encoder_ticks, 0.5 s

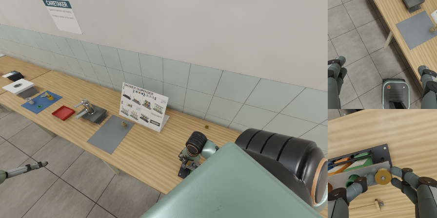R joints -35 28 132 22 -93 0, 239 -299 973, 1 0 -100, 95 31 0, 30, tips 0 -24 145, 12 23 147, -12 23 147. L joints 17 29 126 34 -112 110, 501 301 1207, 42 -6 -91, -2 -100 5, 126, tips 0 75 145, 12 -74 147, -12 -74 147. Torso joints 916. Base. Head -35 47. Camera 117 -46 1677, 55 -39 -73, -58 -82 0
1651,2364,3552,2301,986,2047,30,0,-24,145,12,23,147,-12,23,147,2242,2374,3480,2440,768,3295,126,0,75,145,12,-74,147,-12,-74,147,916,0,0,2048,1647,2584

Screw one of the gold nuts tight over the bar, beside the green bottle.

1653,2370,3552,2307,985,1795,30,0,-24,145,12,23,146,-12,23,147,2241,2375,3480,2441,768,3295,126,0,75,145,12,-74,147,-12,-74,147,916,0,0,2048,1647,2584
